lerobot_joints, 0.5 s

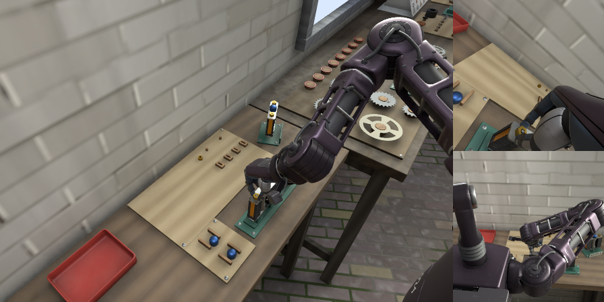R joints 108 39 -125 134 46 -75 114, 437 -111 972, 0 0 -100, 99 -15 0, 3, tips 12 28 105, 14 48 106, 6 38 59, -9 35 52, -18 34 47. Torso joints 695. Base. Camera 223 276 1536, 44 -56 -70, -79 -62 1
{"j1.pos": 108.0, "j2.pos": 39.4, "j3.pos": -125.0, "j4.pos": 133.7, "j5.pos": 46.3, "j6.pos": -75.1, "j7.pos": 114.0, "grip.pos": 3, "thumb_x.pos": 11.9, "thumb_y.pos": 27.8, "thumb_z.pos": 105.3, "index_x.pos": 14.3, "index_y.pos": 48.4, "index_z.pos": 106.5, "middle_x.pos": 5.6, "middle_y.pos": 37.8, "middle_z.pos": 58.7, "ring_x.pos": -8.7, "ring_y.pos": 34.8, "ring_z.pos": 52.3, "little_x.pos": -17.7, "little_y.pos": 34.0, "little_z.pos": 47.1, "t1.pos": 694.9, "forward.pos": 0.0, "left.pos": 0.0, "turn_left.pos": 0.0}

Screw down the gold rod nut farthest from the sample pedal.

{"j1.pos": 108.0, "j2.pos": 39.3, "j3.pos": -125.0, "j4.pos": 133.7, "j5.pos": 46.4, "j6.pos": -75.2, "j7.pos": 114.0, "grip.pos": 10, "thumb_x.pos": 5.8, "thumb_y.pos": 24.8, "thumb_z.pos": 105.2, "index_x.pos": 19.8, "index_y.pos": 51.2, "index_z.pos": 106.3, "middle_x.pos": 5.6, "middle_y.pos": 37.8, "middle_z.pos": 57.8, "ring_x.pos": -8.7, "ring_y.pos": 34.7, "ring_z.pos": 52.2, "little_x.pos": -17.3, "little_y.pos": 34.1, "little_z.pos": 47.3, "t1.pos": 694.9, "forward.pos": 0.0, "left.pos": -0.1, "turn_left.pos": 0.0}
